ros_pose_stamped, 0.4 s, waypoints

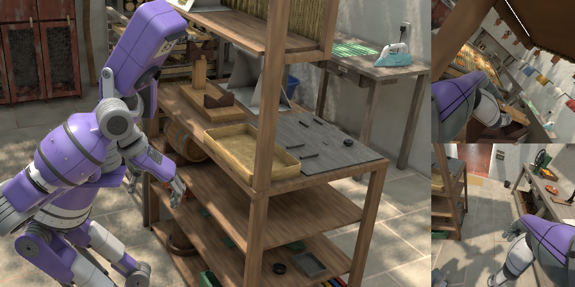R 239 -367 258, -18 18 -97, 98 5 -17, 80, tips 15 -1 124, 21 95 125, 4 94 125, -12 95 122. L 225 936 284, 87 44 -21, 44 -89 -4, 10, tips 16 -30 124, 15 -65 126, 7 -44 67, -10 -42 60. Base. Camera 385 -1321 864, -1 90 -44, 100 3 5
right_pose: {position: {x: 0.2389, y: -0.3669, z: 0.2584}, orientation: {x: -0.689, y: -0.714, z: -0.004, w: 0.130}}
right_gripper: {position: 0.0803}
right_thumb: {thumb_x: 0.0151, thumb_y: -0.0009, thumb_z: 0.1245}
right_index: {index_x: 0.0208, index_y: 0.0945, index_z: 0.1254}
right_middle: {middle_x: 0.0040, middle_y: 0.0942, middle_z: 0.1254}
right_ring: {ring_x: -0.0124, ring_y: 0.0954, ring_z: 0.1217}
left_pose: {position: {x: 0.2254, y: 0.9364, z: 0.2838}, orientation: {x: -0.760, y: -0.165, z: -0.608, w: 0.159}}
left_gripper: {position: 0.0096}
left_thumb: {thumb_x: 0.0156, thumb_y: -0.0300, thumb_z: 0.1244}
left_index: {index_x: 0.0148, index_y: -0.0654, index_z: 0.1257}
left_middle: {middle_x: 0.0068, middle_y: -0.0439, middle_z: 0.0672}
left_ring: {ring_x: -0.0099, ring_y: -0.0419, ring_z: 0.0600}
base: {forward: 0.0000, left: 0.0000, turn_left: 0.000}

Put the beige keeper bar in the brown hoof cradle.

right_pose: {position: {x: 0.2390, y: -0.3669, z: 0.2584}, orientation: {x: -0.689, y: -0.713, z: -0.003, w: 0.130}}
right_thumb: {thumb_x: 0.0153, thumb_y: -0.0009, thumb_z: 0.1247}
right_index: {index_x: 0.0211, index_y: 0.0947, index_z: 0.1256}
right_middle: {middle_x: 0.0040, middle_y: 0.0941, middle_z: 0.1254}
right_ring: {ring_x: -0.0125, ring_y: 0.0952, ring_z: 0.1217}
left_pose: {position: {x: 0.2257, y: 0.9361, z: 0.2763}, orientation: {x: -0.776, y: -0.169, z: -0.589, w: 0.153}}
left_gripper: {position: 0.0068}
left_thumb: {thumb_x: 0.0156, thumb_y: -0.0310, thumb_z: 0.1244}
left_index: {index_x: 0.0148, index_y: -0.0645, index_z: 0.1257}
left_middle: {middle_x: 0.0068, middle_y: -0.0440, middle_z: 0.0675}
left_ring: {ring_x: -0.0099, ring_y: -0.0419, ring_z: 0.0592}
